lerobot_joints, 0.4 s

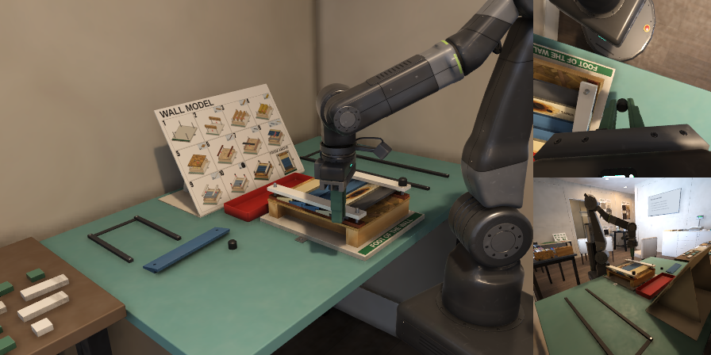R joints -59 3 112 -1 66 23, 259 204 99, 0 -1 -100, -60 80 -1, 18. Torso joints 298. Base. Camera -444 788 534, 80 -48 -36, -53 -85 -5
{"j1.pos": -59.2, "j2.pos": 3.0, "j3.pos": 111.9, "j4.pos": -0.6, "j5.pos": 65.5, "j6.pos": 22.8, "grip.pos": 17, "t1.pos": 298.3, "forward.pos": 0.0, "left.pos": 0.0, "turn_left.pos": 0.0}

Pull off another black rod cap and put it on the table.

{"j1.pos": -68.7, "j2.pos": 15.7, "j3.pos": 111.2, "j4.pos": -0.2, "j5.pos": 53.3, "j6.pos": 32.2, "grip.pos": 0, "t1.pos": 298.4, "forward.pos": 0.0, "left.pos": 0.1, "turn_left.pos": 0.0}
